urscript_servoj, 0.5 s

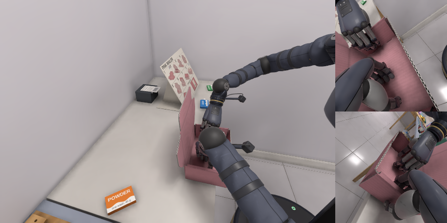R joints 45 50 -66 106 84 -51 -52, 458 -123 29, 16 6 -99, 0 100 6, 12, tips 15 36 122, 21 63 124, 4 63 124, -13 64 122, -28 66 109. L joints 35 24 -48 100 59 -80 -34, 452 43 21, -1 12 -99, -10 99 12, 41, tips 15 -19 124, 21 -75 125, 4 -75 125, -12 -76 121, -28 -77 109. Torso joints 684. Base. Camera 474 461 543, 25 -79 -56, -96 -28 -4
servoj([0.7847, 0.8730, -1.1498, 1.8434, 1.4722, -0.8862, -0.9004]) # right
rq_move(222) # right
set_thumb([0.015, 0.036, 0.122]) # right
set_index([0.021, 0.063, 0.124]) # right
set_middle([0.004, 0.063, 0.124]) # right
set_ring([-0.013, 0.064, 0.122]) # right
set_little([-0.028, 0.066, 0.109]) # right
servoj([0.6070, 0.4271, -0.8413, 1.7494, 1.0326, -1.3906, -0.5852]) # left
rq_move(145) # left
set_thumb([0.015, -0.019, 0.124]) # left
set_index([0.021, -0.075, 0.125]) # left
set_middle([0.004, -0.075, 0.125]) # left
set_ring([-0.012, -0.076, 0.121]) # left
set_little([-0.028, -0.077, 0.109]) # left
set_torso([0.684])
set_base([0.000, 0.000, 0.0000])

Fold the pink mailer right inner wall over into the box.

servoj([0.7929, 0.8699, -1.1467, 1.8444, 1.4762, -0.8943, -0.8936]) # right
rq_move(255) # right
set_thumb([0.018, 0.058, 0.113]) # right
set_index([0.020, 0.051, 0.120]) # right
set_middle([0.005, 0.052, 0.121]) # right
set_ring([-0.013, 0.058, 0.122]) # right
set_little([-0.028, 0.062, 0.109]) # right
servoj([0.6038, 0.4227, -0.8551, 1.7328, 1.0137, -1.3881, -0.5864]) # left
rq_move(124) # left
set_thumb([0.015, -0.018, 0.124]) # left
set_index([0.020, -0.091, 0.126]) # left
set_ring([-0.012, -0.075, 0.121]) # left
set_base([0.000, 0.000, -0.0002])
